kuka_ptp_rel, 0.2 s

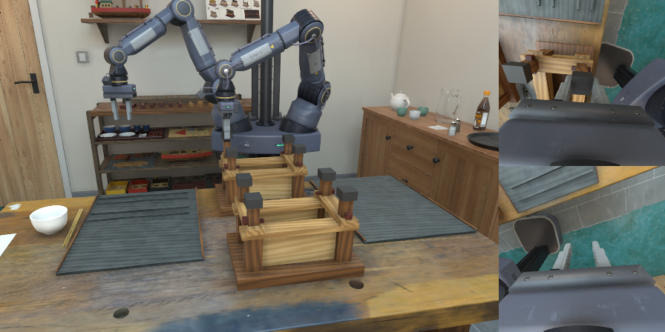R joints 58 6 2 99 -13 59 -51, 248 -554 280, 0 0 -100, -1 -100 0, 40. L joints -34 53 28 90 -38 64 1, 341 -147 239, 0 0 -100, -98 -20 0, 37. Torso joints 567. Base. Camera 1590 -26 562, -94 -3 -34, -3 100 0

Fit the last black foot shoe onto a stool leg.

L: PTP_REL {A1 0.20, A2 0.70, A3 -0.52, A4 0.47, A5 -0.53, A6 -1.18, A7 0.15}
L: GRIP(27.1)
